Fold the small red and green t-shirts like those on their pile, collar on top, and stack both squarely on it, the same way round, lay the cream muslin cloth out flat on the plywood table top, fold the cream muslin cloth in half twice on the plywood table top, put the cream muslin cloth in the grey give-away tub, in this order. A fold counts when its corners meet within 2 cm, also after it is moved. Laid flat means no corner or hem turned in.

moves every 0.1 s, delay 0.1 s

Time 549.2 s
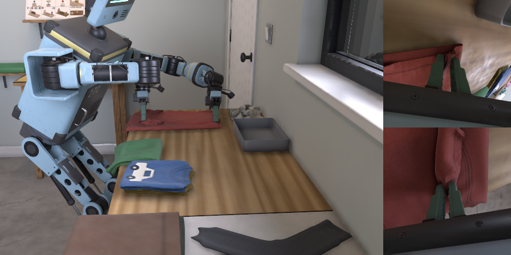C522 R446650649502594465506465407019e459581595 L528652644503577436505436423018e476605737

R500499501501500500500 L500497498
R500497501502500500500 L500496501
R500494501503500500500 L500494504
R500491502504500500500 L500491507
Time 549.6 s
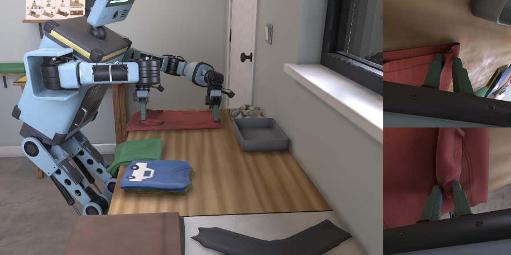C522 R446649649502594467506467406020e459581593 L528650644504577436505436423018e476605738

R500489503504500501503 L499490510
R500489502504500501500 L499489511
R500489501504500500500 L499489511
R501489500504500500500 L498490512504500500500
